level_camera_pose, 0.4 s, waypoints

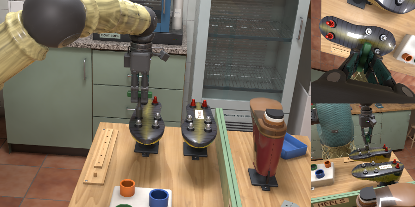R -22 536 1281, 1 100 0, -3 0 -100, 15. Camera 763, 2 40 92, 100 -5 0
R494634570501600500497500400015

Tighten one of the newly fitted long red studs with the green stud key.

R495633570501600500497500400000
